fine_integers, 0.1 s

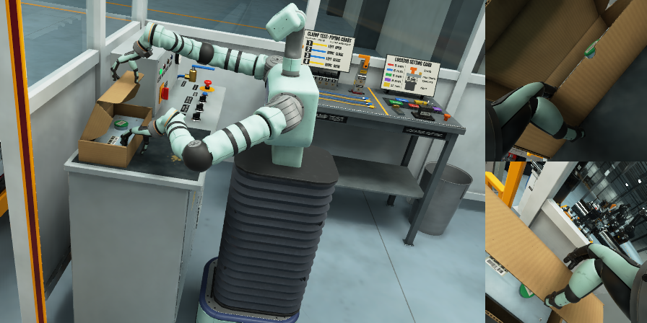R 619 -41 1139, -1 0 -100, 100 -1 -1, 62, tips 13 -1 104, 18 77 105, 3 69 102. L 541 108 937, 27 -4 -96, -95 14 -27, 54, tips 13 -7 105, 17 -72 105, 3 -74 105. Base. Camera 211 1509 1676, -4 -89 -46, -99 -3 15
61870,-4096,113876,-22246,-22075,65,6160,1256,-142,10410,1794,7652,10533,320,6905,10173,54116,10822,93724,-19241,22286,-3086,5380,1309,-693,10495,1746,-7223,10515,305,-7444,10543,0,0,0

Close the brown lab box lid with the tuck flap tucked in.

61640,-4167,110546,-21953,-21782,759,6149,1248,241,10453,1799,7648,10536,345,7597,10536,54244,10839,93368,-19315,22359,-2979,5211,1313,-704,10496,1749,-7204,10516,251,-7178,10562,8,4,3
